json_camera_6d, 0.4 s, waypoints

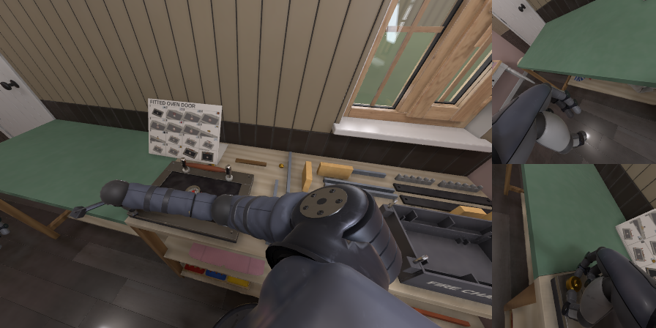R -434 176 645, 1 74 67, -60 -53 60, 11, tips 18 29 106, 18 64 108, 6 45 63, -10 43 55, -22 42 51. L -665 201 437, 0 74 67, 61 53 -59, 29, tips 15 -24 125, 24 -69 125, 6 -69 126, -10 -40 66, -21 -39 60. Base. Head -51 42. Camera 595, 0 -74 -67
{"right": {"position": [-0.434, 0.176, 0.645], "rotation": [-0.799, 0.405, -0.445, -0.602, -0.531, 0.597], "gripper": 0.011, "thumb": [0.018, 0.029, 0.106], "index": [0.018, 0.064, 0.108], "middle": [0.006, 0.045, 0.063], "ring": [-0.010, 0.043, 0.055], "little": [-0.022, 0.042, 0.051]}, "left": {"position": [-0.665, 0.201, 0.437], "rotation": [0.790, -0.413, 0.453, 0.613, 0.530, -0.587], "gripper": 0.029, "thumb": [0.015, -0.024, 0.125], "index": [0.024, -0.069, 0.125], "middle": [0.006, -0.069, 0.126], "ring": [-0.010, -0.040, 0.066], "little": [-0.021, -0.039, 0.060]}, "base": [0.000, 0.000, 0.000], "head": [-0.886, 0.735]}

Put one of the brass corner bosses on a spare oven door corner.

{"right": {"position": [-0.434, 0.182, 0.650], "rotation": [-0.799, 0.405, -0.444, -0.601, -0.532, 0.597], "gripper": 0.000, "thumb": [0.017, 0.032, 0.105], "index": [0.019, 0.058, 0.105], "middle": [0.006, 0.044, 0.063], "ring": [-0.010, 0.044, 0.055], "little": [-0.021, 0.042, 0.051]}, "left": {"position": [-0.665, 0.200, 0.437], "rotation": [0.790, -0.413, 0.453, 0.613, 0.529, -0.587], "gripper": 0.030, "thumb": [0.015, -0.024, 0.125], "index": [0.024, -0.069, 0.125], "middle": [0.006, -0.069, 0.126], "ring": [-0.010, -0.040, 0.065], "little": [-0.021, -0.039, 0.059]}, "base": [0.000, 0.000, 0.000], "head": [-0.885, 0.735]}
